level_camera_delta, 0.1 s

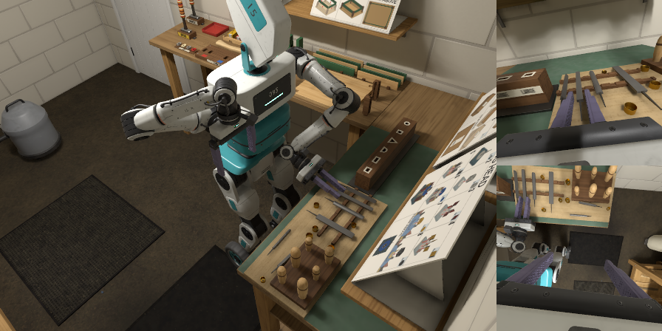R -122 837 864, 0 100 0, -71 0 -71, 128. L 239 1154 966, 71 34 -62, -66 0 -75, 28. Base. Camera 1182, -7 71 70, 99 10 0

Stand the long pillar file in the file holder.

L500501501500500500472
